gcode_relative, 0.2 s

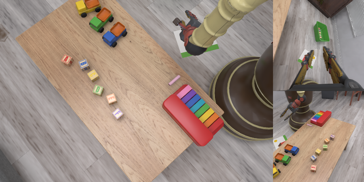R 542 227 153, 55 -54 -63, 3 -74 67, 36. Camera 246 801 1129, 19 -17 -97, -66 -75 1

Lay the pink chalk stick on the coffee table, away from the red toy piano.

G91 G1 X-8.7 Y8.0 Z0.9 A0.4 B7.4 C4.2 S36.0
